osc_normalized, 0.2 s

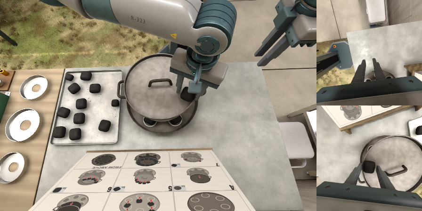R 612 -113 965, 0 0 -100, -44 -90 0, 55. L 527 116 1025, 0 0 -100, 100 -1 0, 27. Camera 824 -205 1426, -34 -2 -94, 2 100 -3

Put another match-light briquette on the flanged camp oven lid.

[-0.018, -0.072, 0.131, 0.000, 0.001, -0.014, 0.14, 0.000, 0.000, 0.000, 0.000, 0.000, 0.000, 0.58]
